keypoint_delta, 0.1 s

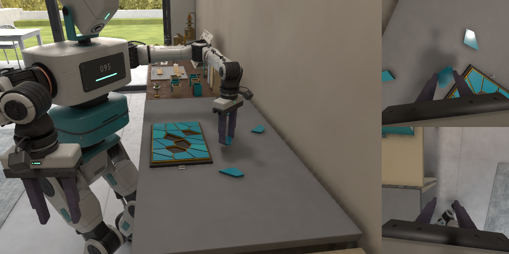R -279 427 428, 0 100 0, -100 0 -3, 55. L 135 504 909, 1 100 -1, -66 0 -75, 50. Base. Camera 568, 0 45 89, 100 0 0

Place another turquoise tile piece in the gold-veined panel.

R500500500 L467495497492500525506500478 B500500500
